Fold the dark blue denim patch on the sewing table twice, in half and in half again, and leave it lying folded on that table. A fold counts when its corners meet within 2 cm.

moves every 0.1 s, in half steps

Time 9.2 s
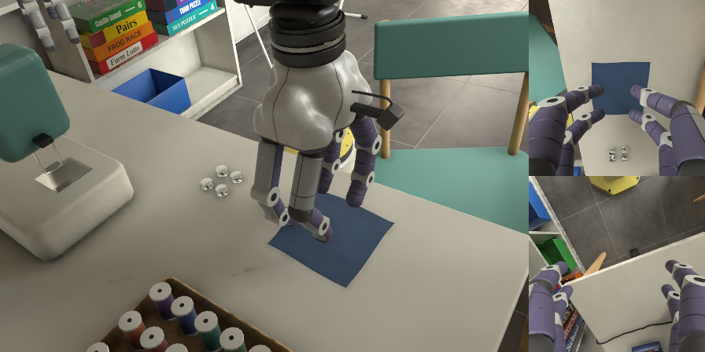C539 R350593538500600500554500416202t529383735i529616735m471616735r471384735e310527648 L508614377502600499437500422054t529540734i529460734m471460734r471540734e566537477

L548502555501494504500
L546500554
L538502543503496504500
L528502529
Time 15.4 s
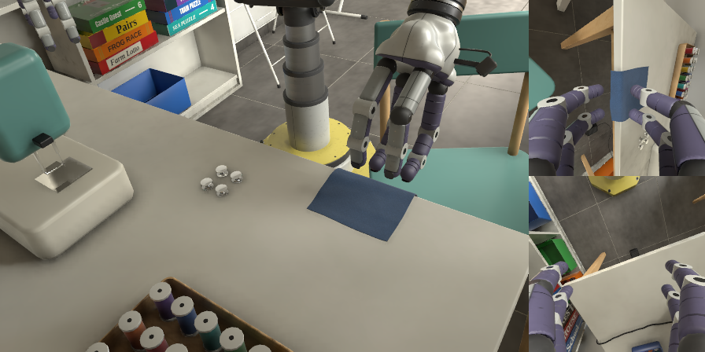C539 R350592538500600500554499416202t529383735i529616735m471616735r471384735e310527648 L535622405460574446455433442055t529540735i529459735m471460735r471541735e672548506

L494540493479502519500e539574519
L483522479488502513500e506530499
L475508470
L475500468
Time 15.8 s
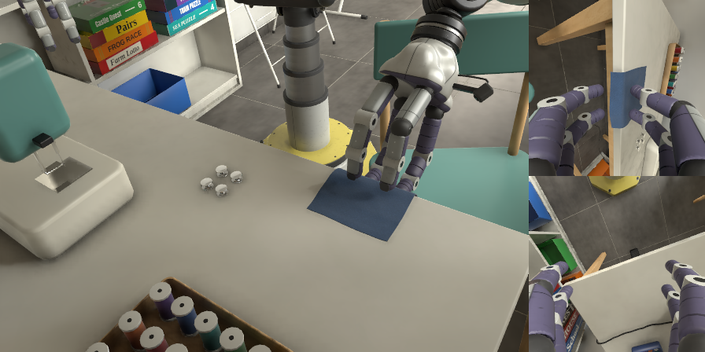C539 R350592538500600500554500416202t529383735i529616735m471616735r471384735e310527648 L532627401453564439461423449055t529540735i529459735m471460735r471541735e674556507

L483500477
L493500487
hold
L500500500
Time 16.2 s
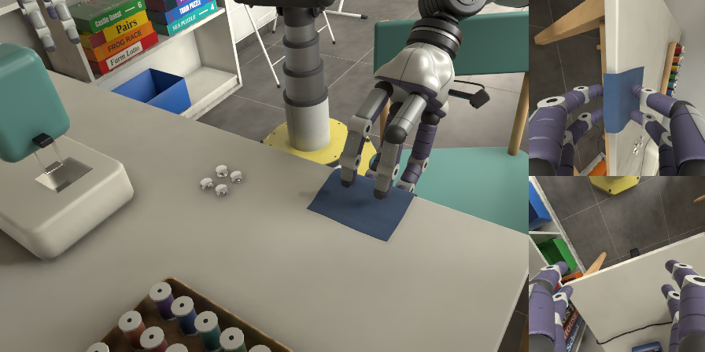C539 R350593538500600500554500416202t529383735i529616735m471616735r471384735e310527648 L530627398453565440461424449055t529540735i529459735m471460735r471541735e672555504

hold
L500500500t500494500i500505500m500505500r500495500
L502496502498498500500
L503490505t500494500i500505500m500505500r500495500
L504488507t500494500i500505500m500505500r500495500
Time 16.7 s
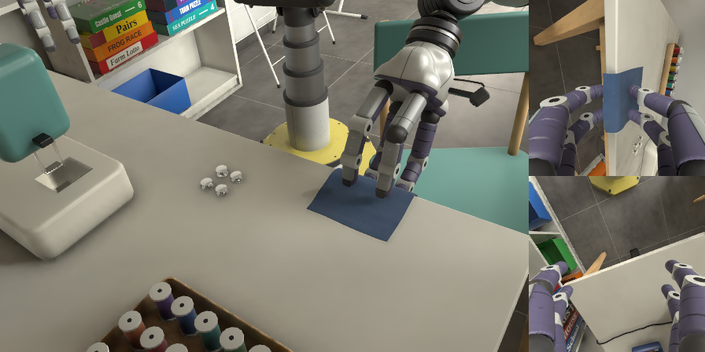C539 R350593538500600500554500416202t529383735i529616735m471616735r471384735e310527648 L530626398453564439461423449045t529535735i529464734m471464735r471537735e672555505

L506488507t500494500i500505500m500505500r500495500
L508488509t500494500i500505500m500505500r500495500
L506488509t500494500i500505500m500505500r500495500
L506488507t500494500i500505500m500505500r500495500
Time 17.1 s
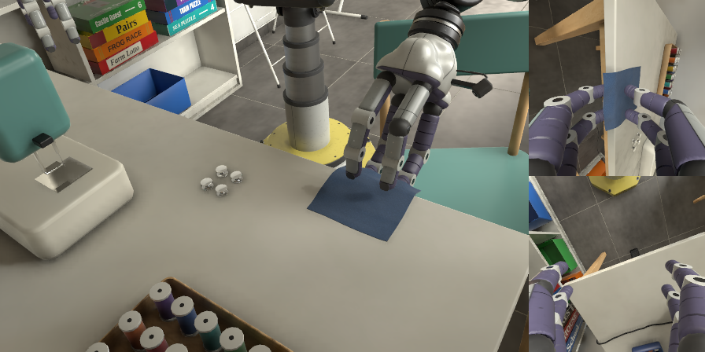C539 R350593538500600500554500416202t529383735i529616735m471616735r471384735e310527648 L531623400453564439461423449030t529526735i529470734m471471735r471530735e674555506

L503492504t500494500i500505500m500505500r500495500
L502494502t500494500i500505500m500505500r500495500
L500496502t500494500i500505500m500505500r500495500
L500496502t500494500i500505500m500505500r500495500
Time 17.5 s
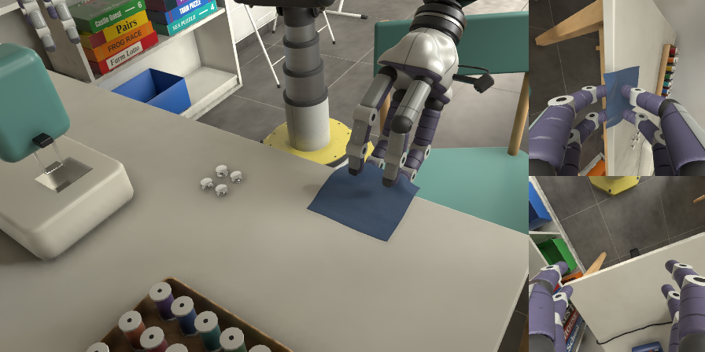C539 R350593538500600500554500416202t529383735i529616735m471616735r471384735e310527648 L532622401453564439461423449016t529518735i529476735m471477735r471524735e675556507

L502498502t500494500i500505500m500505500r500495500
L502500502t500494500i500505500m500505500r500495500
L502504502t500494500i500505500m500505500r500495500
L501504504t500494500i500505500m500505500r500495500
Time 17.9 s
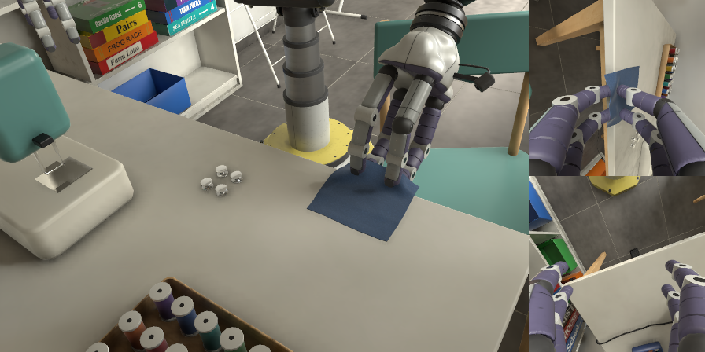C539 R350593538500600500554500416202t529383735i529616735m471616735r471384735e310527648 L532622401453564439461423449002t529510735i529482735m471483735r471518735e675556507

L503504504t500495500i500505500m500505500r500494500
L503502504i500506500m500505500r500494500
L502502502i500507499m500505500r500494500
L500502502i500502499m500506500r500494500
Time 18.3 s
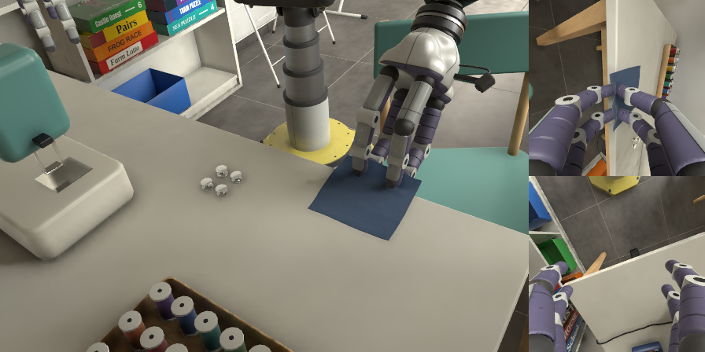C539 R350593538500600500554500416202t529383735i529616735m471616735r471384735e310527648 L532622402453564439461423449000t529509736i529484736m471487735r471513736e676556508

Lm500507499r500493499
Lt500495498i500505498m500504498r500495498
Lt500492496i500511496m500509495r500490495
Lt500489495i500516494m500514493r500486493
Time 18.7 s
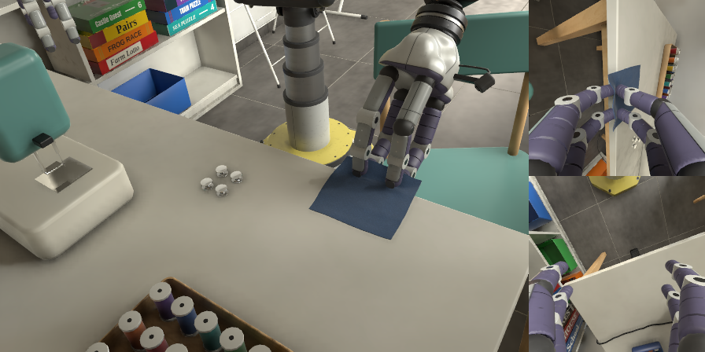C539 R350593538500600500554500416202t529383735i529616735m471616735r471384735e310527648 L532623402453564439461423449000t529508736i529484736m471488735r471512736e676556508

Lt500488494i500518493m500516493r500484493
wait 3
L500486498e496488499
L497470495502500498500
L492450489505500495500
L489442486507500494500
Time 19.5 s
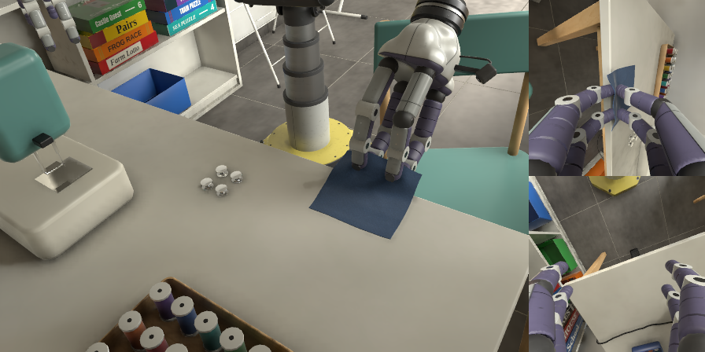C539 R350592538500600500554500416202t529383735i529616735m471616735r471384735e310527648 L532617401454565440460424448000t529508736i529484736m471488735r471512736e674553507

L483434479509502494500
L483436477509500494500e461452479
L478438472509500492500e454446477
L475442468507500493500e450452474
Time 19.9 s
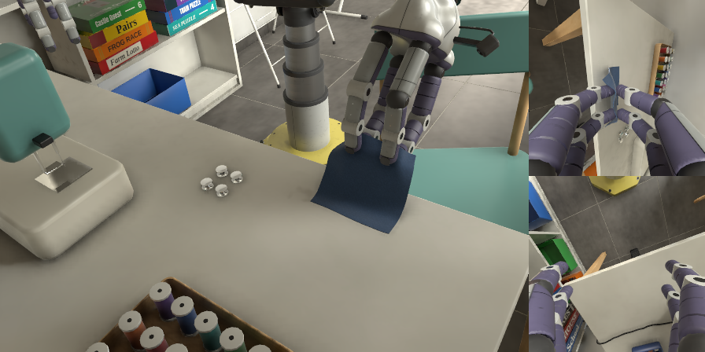C539 R350593538500600500554500416202t529383735i529616735m471616735r471384735e310527647 L528605397457571444457429444000t529508736i529484736m471488735r471512736e667544503

L475440466507500493500e448452474
L477444470507498494500
L478452474505498495500
L486470482503498495500
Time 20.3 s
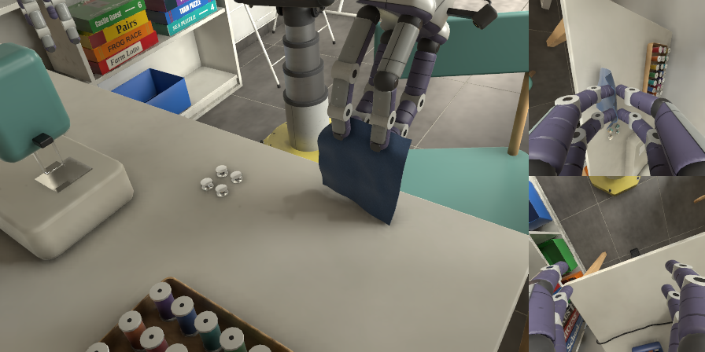C539 R350593538500600500554500416202t529383735i529616735m471616735r471384735e310527647 L524593391460576449454435440000t529508736i529484736m471488735r471512736e656536498

L494484489
hold
hold
hold
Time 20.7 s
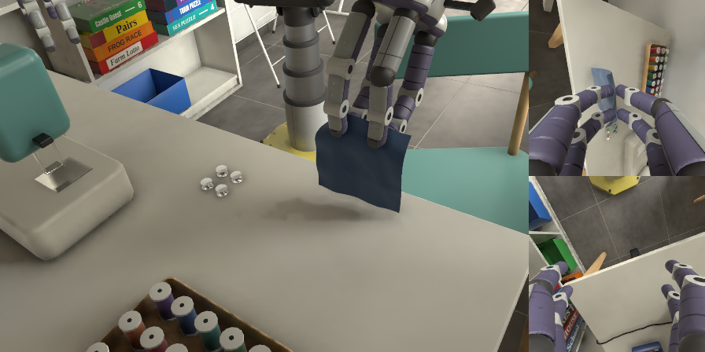C539 R350593538500600500554500416202t529383735i529616735m471616735r471384735e310527648 L523591389461577449453436439000t529508736i529484736m471488735r471512736e654534497

L500500500
hold
hold
hold
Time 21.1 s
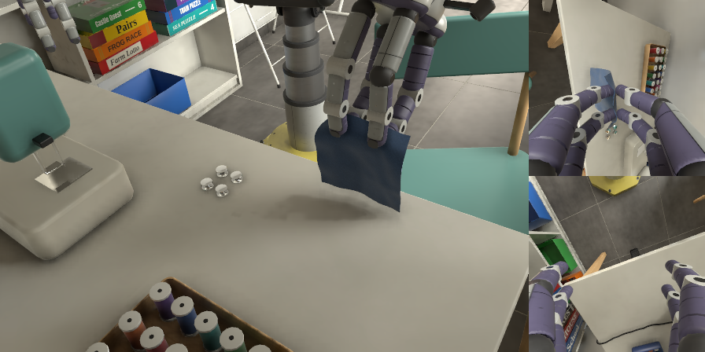C539 R350593538500600500554500416202t529383735i529616735m471616735r471384735e310527648 L523591389461576449453435440000t529508736i529484736m471488735r471512736e654534497

L500500500
hold
hold
hold
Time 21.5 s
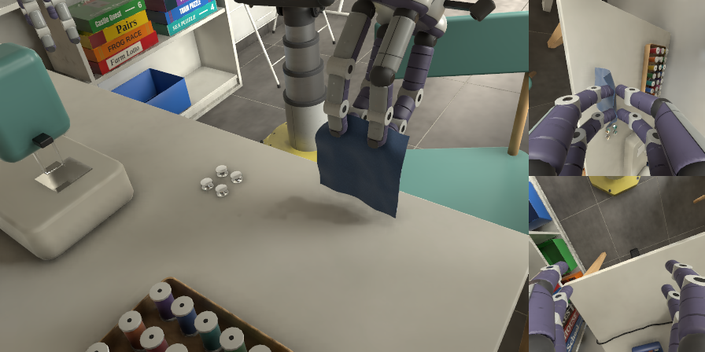C539 R350593538500600500554500416202t529383735i529616735m471616735r471384735e310527648 L523591389461576449454435440000t529508736i529484736m471488735r471512736e654534497

hold
hold
hold
hold
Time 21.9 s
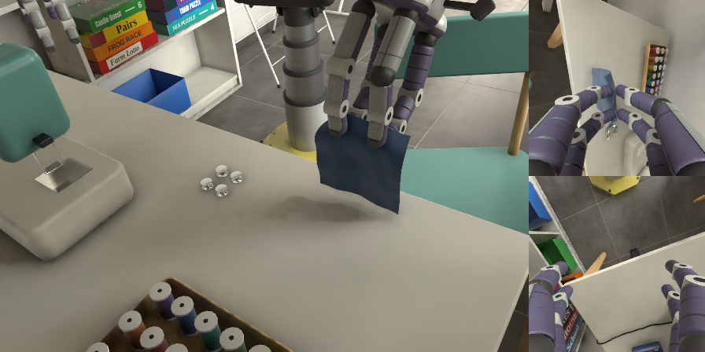C539 R350593538500600500554500416202t529383735i529616735m471616735r471384735e310527648 L523591389461576449454435440000t529508736i529484736m471488735r471512736e654534497

hold
hold
hold
hold
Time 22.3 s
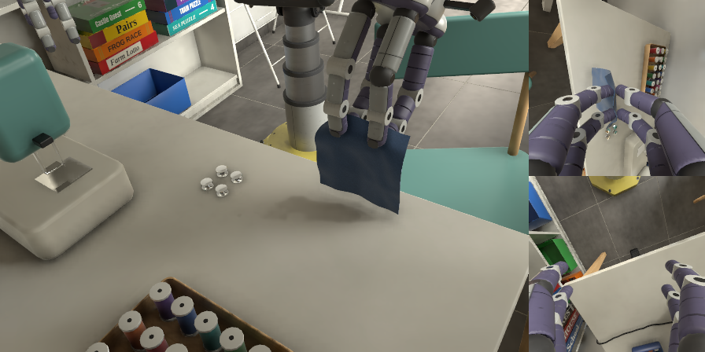C539 R350593538500600500554500416202t529383735i529616735m471616735r471384735e310527648 L523591389461576449453435440000t529508736i529484736m471488735r471512736e654534497

hold
hold
hold
hold
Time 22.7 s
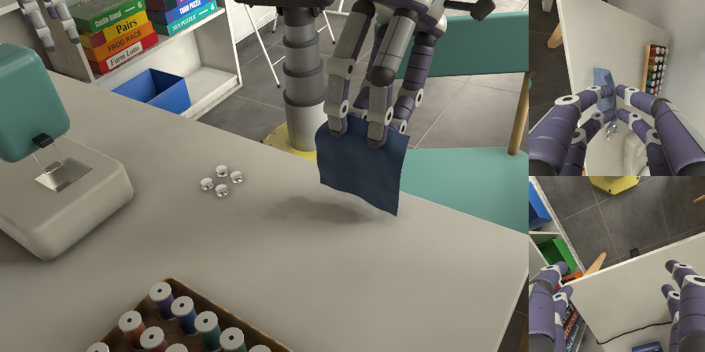C539 R350593538500600500554500416202t529383735i529616735m471616735r471384735e310527648 L523591389461576449453435440000t529508736i529484736m471488735r471512736e654534497

L500502498
L494506491
L486514482
L478522474
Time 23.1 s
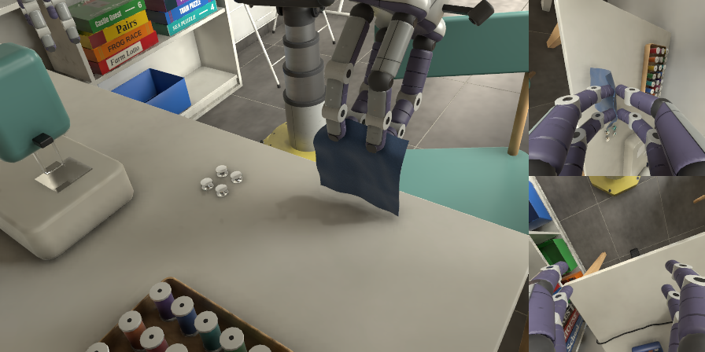C539 R350592538500600500554500416202t529383735i529616735m471616735r471384735e310527648 L522593388461576449453435439000t529508736i529484736m471488735r471512736e653534496

L473528467
L469530459500500500500e461498478
L470532461e459498478
L472534463
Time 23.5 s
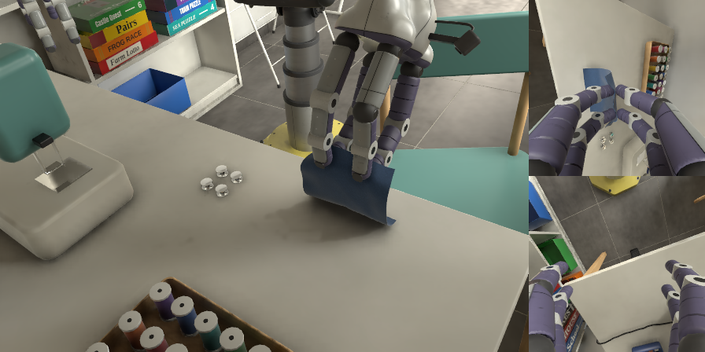C539 R350593538500600500554500416202t529383735i529616735m471616735r471384735e310527647 L516599380461577450453436439000t529508736i529484736m471488735r471512736e644534491

L473538467
L477540466
L475538468
L480532473
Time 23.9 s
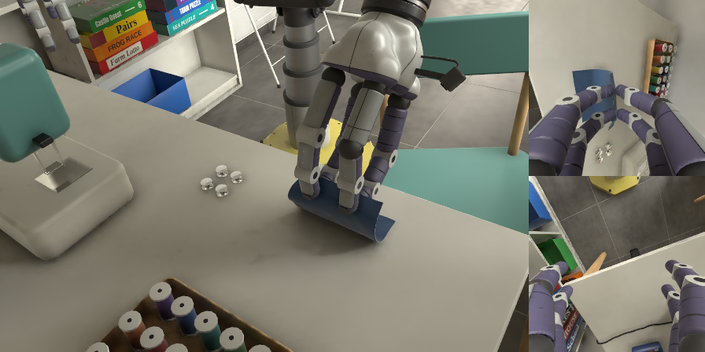C539 R350592538500600500554500416202t529383735i529616735m471616735r471384735e310527647 L510607373461577450453436439000t529508736i529484736m471488735r471512736e637537486

L486522482
L492510491
hold
hold
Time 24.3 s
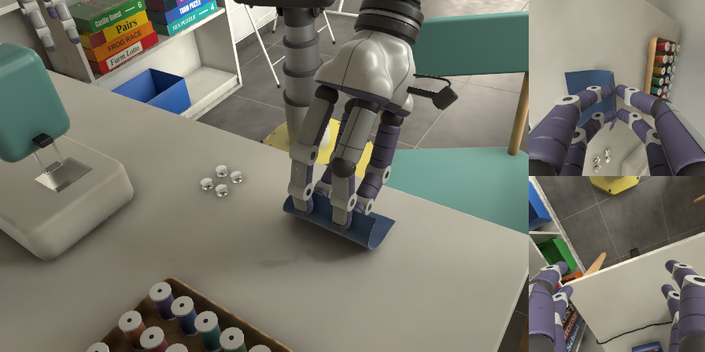C539 R350592538500600500554500416202t529383735i529616735m471616735r471384735e310527648 L508610370461577449453436439000t529508736i529484736m471488735r471512736e634538485

hold
hold
hold
L505502505
L509504512500498500500
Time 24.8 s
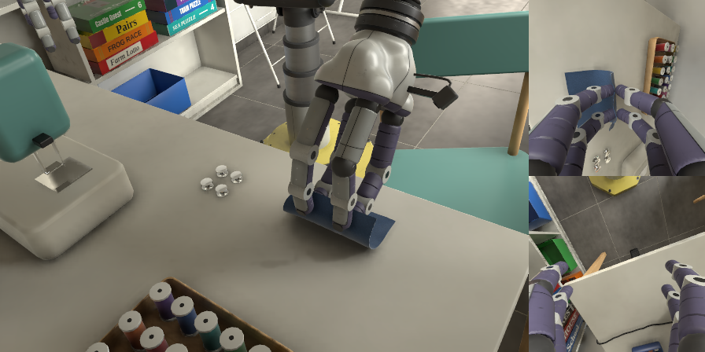C539 R350593538500600500554500416202t529383735i529616735m471616735r471384735e310528648 L508610371461577449453436439000t529508736i529484736m471488735r471512736e635538485

L517508521e520496510
L518510527500498500500e525494513
L520514529500498500500
L520518529502498500500
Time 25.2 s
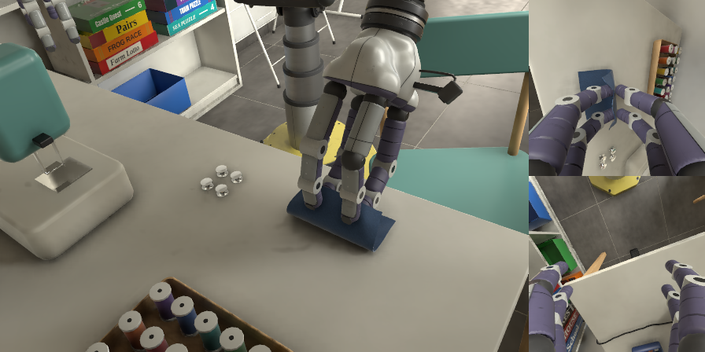C539 R350592538500600500554500416202t529383735i529616735m471616735r471384735e310527648 L512612376462576448455435439000t529508736i529484736m471488735r471512736e640538488

L520518527502498500500
L517516525
L516516519502498500500
L511512514
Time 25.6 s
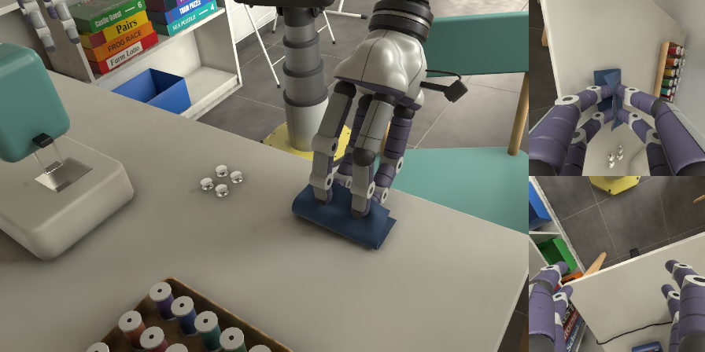C539 R350592538500600500554500416202t529383735i529616735m471616735r471384735e310527648 L516615381462576447456435438000t529508736i529484736m471488735r471512736e646540490

L506508507
hold
hold
L500500500
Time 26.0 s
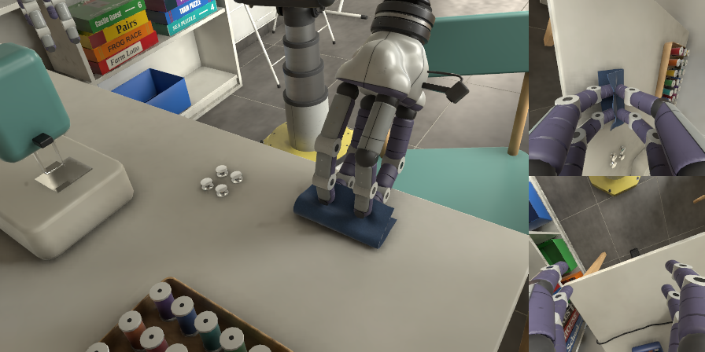C539 R350593538500600500554500416202t529383735i529616735m471616735r471384735e310527648 L517616382463577448456436438000t529508736i529484736m471488735r471512736e646540490

Lt500488495i500517494
L500494500t500495496i500511495m500508495r500492495
L500492500t500508498i500499498m500496498r500505498
L502488502t500517499i500490499m500487499r500514499
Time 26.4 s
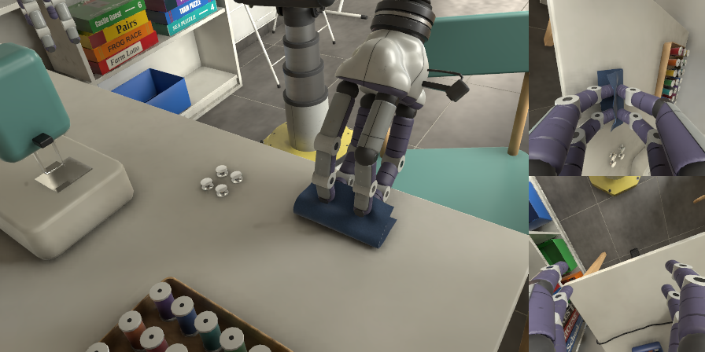C539 R350593538500600500554500416202t529383735i529616735m471616735r471384735e310527648 L517616382463577448456436437000t529510735i529485735m471487735r471512735e646540490

L503490504t500517500i500487500m500485500r500516500
L508492509m500489501r500511501
L511494514t500503500i500496500
L517494521m500499500e521496514
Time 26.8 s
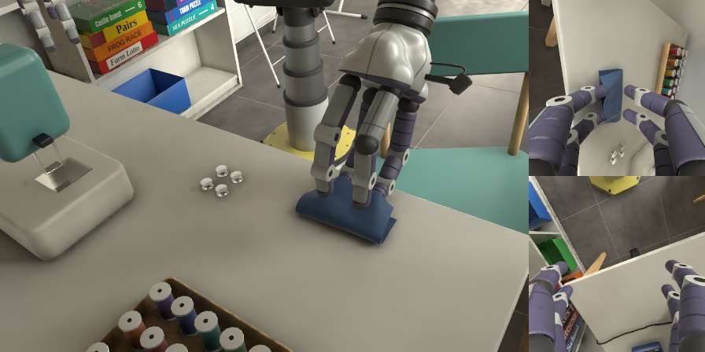C539 R350593538500600500554500416202t529383735i529616735m471616735r471384735e310527648 L518614383463577448456436437029t529528734i529473734m471473734r471527735e648540491

L517492525e526496517
L520486529e528498519
L520482527502502500500e526500517
L514470518503514493500e515494511
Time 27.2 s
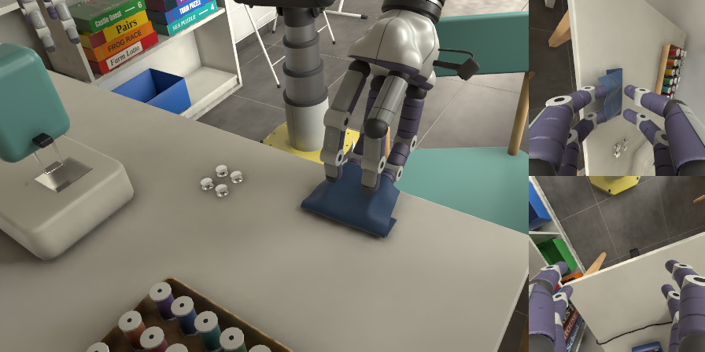C539 R350593538500600500554500416202t529383735i529616735m471616735r471384735e310528648 L522611389462576447456435438029t529527735i529473734m471473734r471527735e654539495

L508464509503528485500e498488502
L502464502504534481500
L502470500504536481500
L499476496505536483500
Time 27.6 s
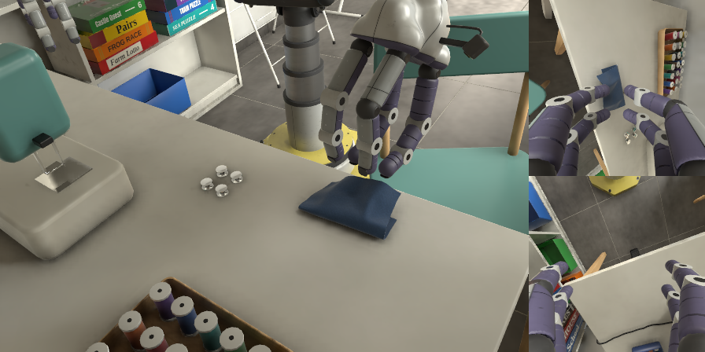C539 R350593538500600500554500416202t529383735i529616735m471616735r471384735e310527648 L523604391461582458436443449029t529527734i529473734m471473734r471527735e653537495

L499484494505534483500
L497488495503534483500
L497490495502534481500
L497488495502534481500
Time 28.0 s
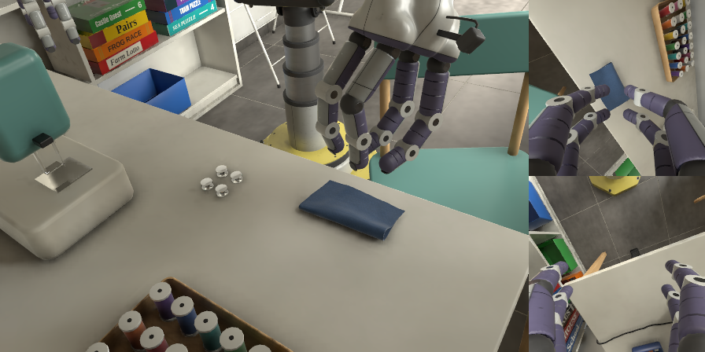C539 R350593538500600500554500416202t529383735i529616735m471616735r471384735e310527648 L523601390462587470418453467029t529527734i529473734m471473734r471527735e646536491

L495490495502534481500e451482481
L495490495503534483500
L496488493502534481500
L496490493502532481500
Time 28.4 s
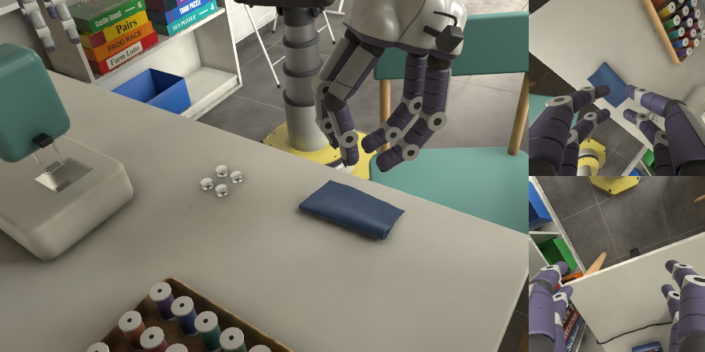C539 R350593538500600500554500416202t529383735i529616735m471616735r471384735e310527648 L523599390467592481407464489029t529527734i529473734m471473734r471527735e636534487

L495492495502532481500
L495492495502534481500
L495490495500534482500
L493490495500534482500
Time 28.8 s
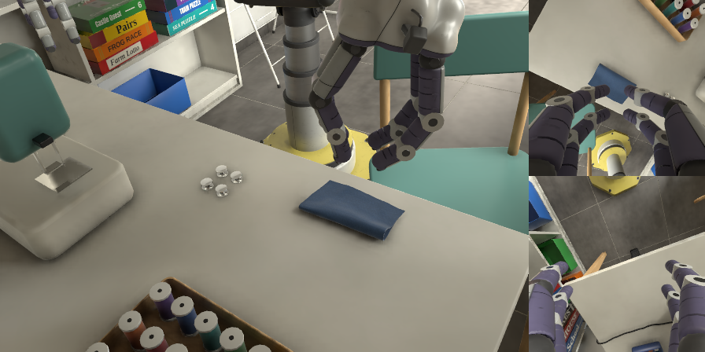C539 R350593538500600500554500416202t529383735i529616735m471616735r471384735e310527647 L522598389475596490404476513029t529527734i529473734m471473734r471527735e624532483

L495490497502532481500
L495492495502534479500
L495492495502534479500
L493490495502534479500e425484493
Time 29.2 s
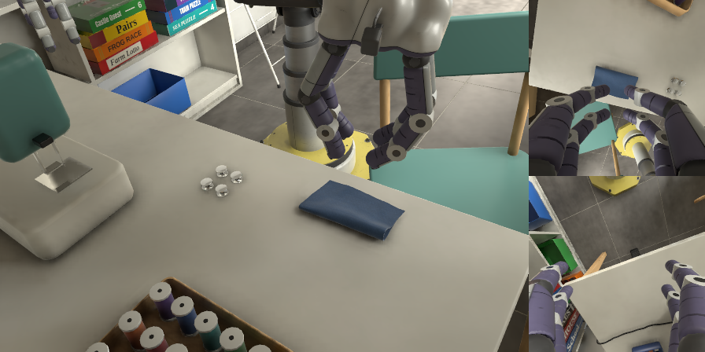C539 R350593538500600500554500416202t529383735i529616735m471616735r471384735e310527647 L522596389485599497408488537029t529527734i529473734m471473734r471527735e610530480

L495490495500532482500e431484494
L495492497500530482500
L497494496501524484500
L495496497500516488500
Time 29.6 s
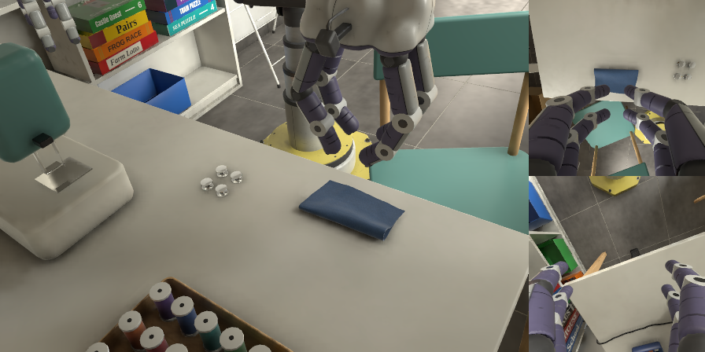C539 R350593538500600500554500416202t529383735i529616735m471616735r471384735e310527648 L522594388495600500416496555029t529527734i529473734m471473734r471527735e598528479

L498496498500512492500
hold
L500500500500502498500
hold
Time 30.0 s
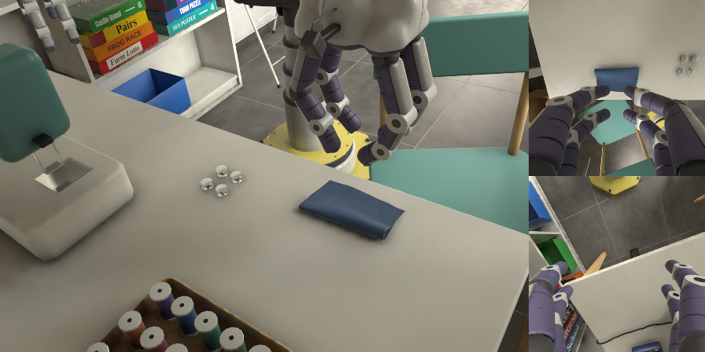C539 R350593538500600500554500416202t529383735i529616735m471616735r471384735e310527648 L522594388500600501421499561029t529527734i529473734m471473734r471527735e594528479

hold
L506512507t500504500i500495500m500495500r500505500
L514528518
L525544530502498498500
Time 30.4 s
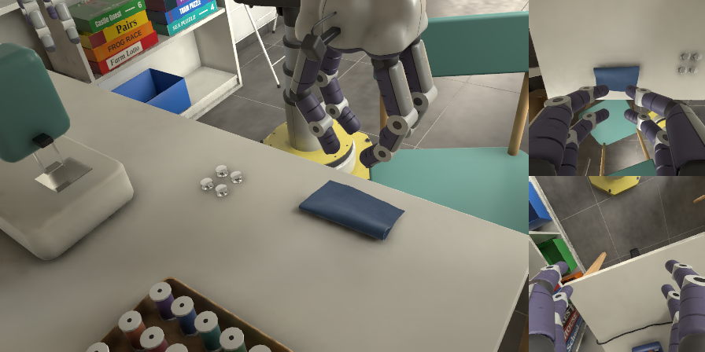C539 R350593538500600500554500416202t529383735i529616735m471616735r471384735e310528648 L522596390501600500421500561035t529530735i529469734m471469734r471531735e598529479

L532552536504498497500
L533558542506498499500t500501500
L533560542506498499500e558516504
L527556533e543514501
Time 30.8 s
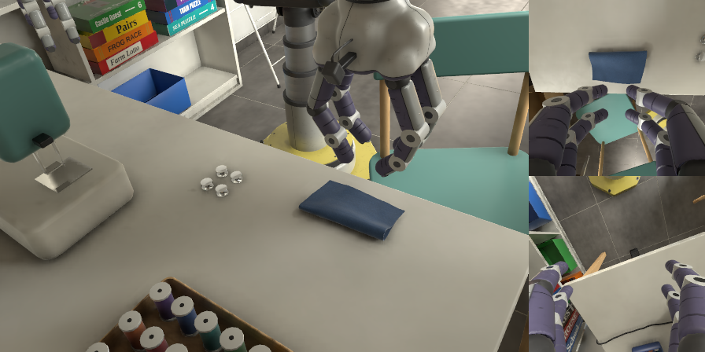C539 R350593538500600500554500416202t529383735i529616735m471616735r471384735e310528648 L529608398503600502420501560038t529532735i529468734m471468734r471532735e610531480

L519550525504498499500e531514502
L511544514
L505540505
L502530502
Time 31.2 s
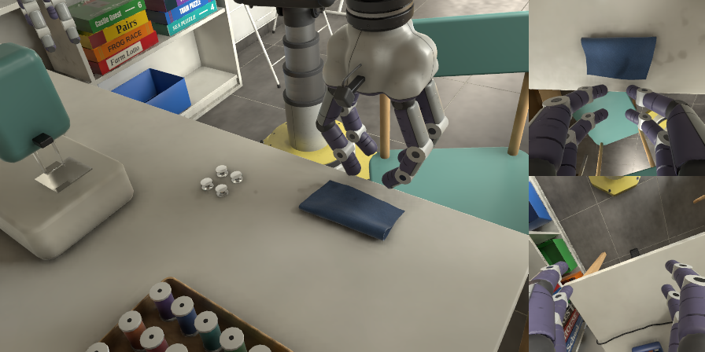C539 R350593538500600500554500416202t529383735i529616735m471616735r471384735e310528648 L532618402503600503419501559038t529532735i529468734m471468734r471532735e615534480

L500522500
L497510496
L497504495
L494504489
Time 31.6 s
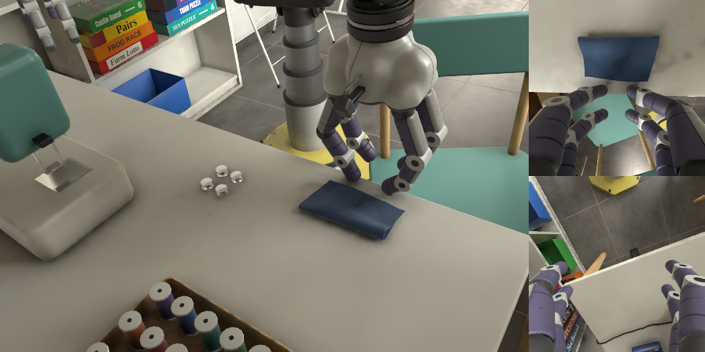C539 R350592538500600500554500416202t529383735i529616735m471616735r471384735e310528648 L532620401503600503419500559038t529531734i529468734m471468734r471532735e615536479

L489504486
L486504482i500500501
L486504480
L484504481t500501501
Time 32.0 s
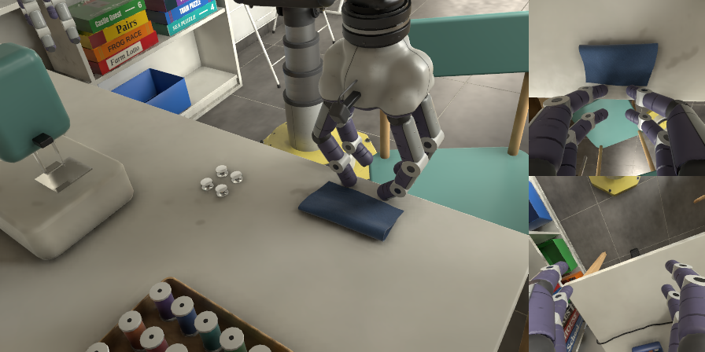C539 R350593538500600500554500416202t529383735i529616735m471616735r471384735e310528648 L530620399503600504419500559037t529531734i529469734m471468734r471532735e611537478

L484504481
L486504482
L489504484
L491504488
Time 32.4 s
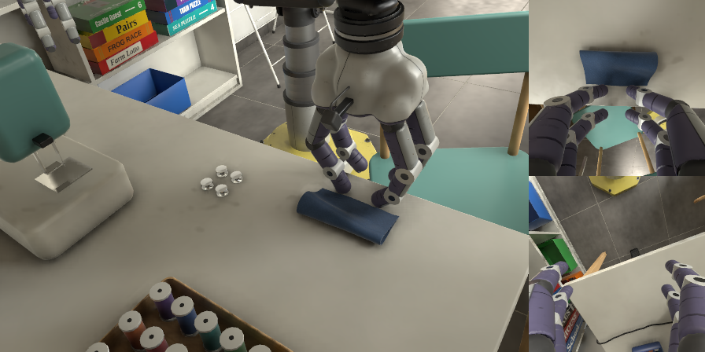C539 R350593538500600500554500416202t529383735i529616735m471616735r471384735e310528648 L527620394503600504419500559037t529532735i529469735m471468734r471532735e606537477

L492504491
hold
Lt501501500i500499500
hold
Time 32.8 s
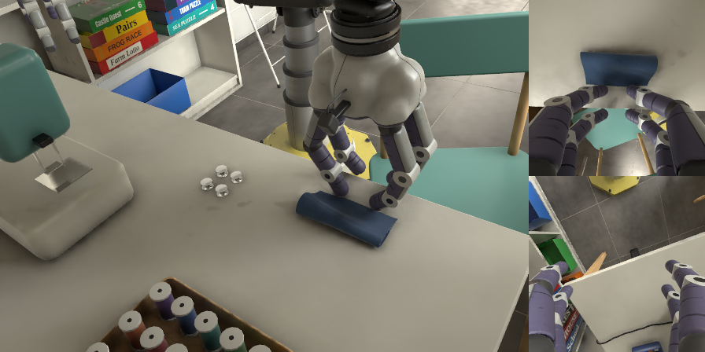C539 R350593538500600500554500416202t529383735i529616735m471616735r471384735e310528648 L526620393503600503419500559037t529532735i529469735m471468734r471532735e604538476

Li500498500
hold
L498504498502500500500
L495506497504498499500i500499501
L493506495
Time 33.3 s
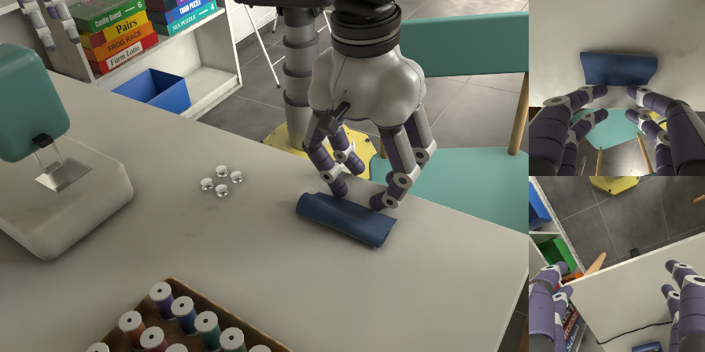C539 R350592538500600500554500416202t529383735i529616735m471616735r471384735e310528648 L525620393503600504419500558038t530532735i529468734m471468734r471532735e603538476

L491506496502496498500t499501500
L493506495
L495506497500498500500
L500500500
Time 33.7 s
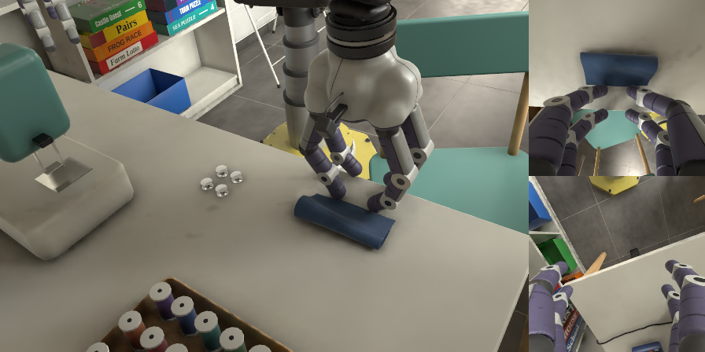C539 R350593539500600500554500416202t529383735i529616735m471616735r471384735e310528648 L524620392503600504417500557038t529532734i529469734m471468734r471532735e601538476

L500488502t500501501
L498474498498504502500
L492462489493506506500t500499500e506478507
L483466477493504506500i500500499
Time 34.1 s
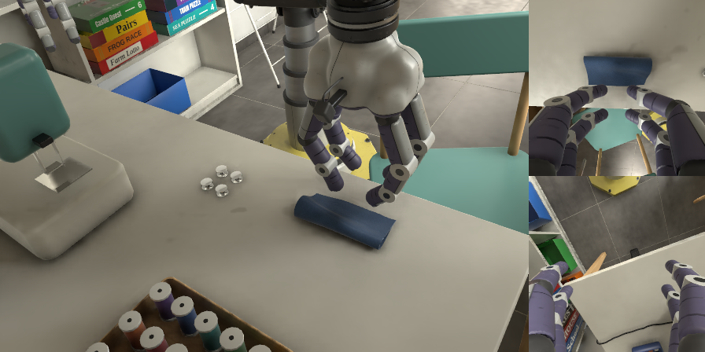C539 R350592538500600500554500416202t529383735i529616735m471616735r471384735e310528648 L523614391501600501419500559039t529532735i529467735m471468734r471532735e602536477

L472476465
L468488462i500501500
L473498467
L483504479
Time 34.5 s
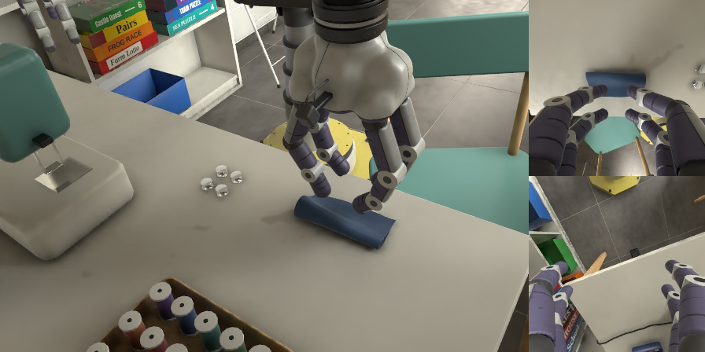C539 R350592539500600500554500416202t529383735i529616735m471616735r471384735e310527648 L518612384500600502419499559038t529532735i529468735m471468734r471532735e591537475

hold
hold
hold
L500500500
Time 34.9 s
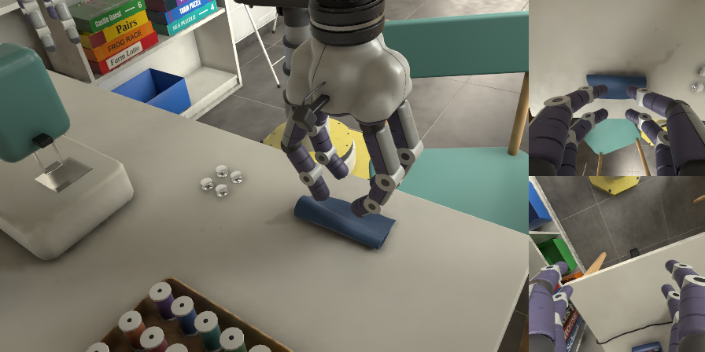C539 R350592538500600500554500416202t529383735i529616735m471616735r471384735e310528647 L517612383500600501419500559038t529532735i529468735m471468734r471532735e589537475

L499504494
L495506487498502500500
L492512483498504500500
L490518484498504500500
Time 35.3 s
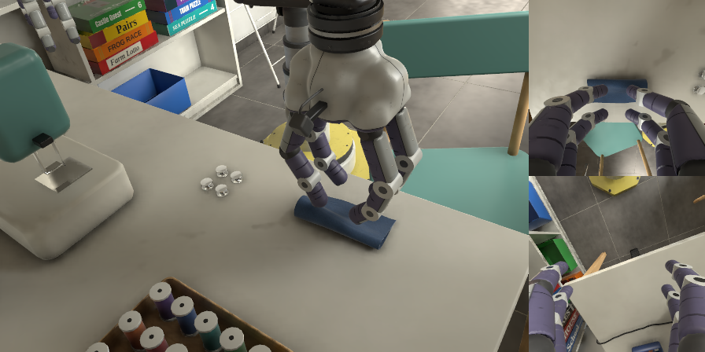C539 R350592538500600500554500416202t529383735i529616735m471616735r471384735e310528648 L516614381500600500420500560038t529532735i529468735m471468734r471532735e587538475

L491520488498500500500
L492520491498496500500
L493516493498492500500
L493518495500492500500
